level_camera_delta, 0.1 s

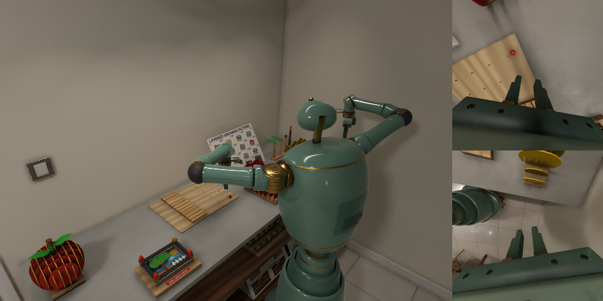R 713 663 1545, 0 100 0, 37 0 93, 18. L -22 821 1257, 1 100 -1, 14 -2 -99, 26. Base. Camera 952, -1 44 90, 100 2 0

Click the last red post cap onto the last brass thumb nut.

R500500500500500500500 L513512541501497500500 B500500500
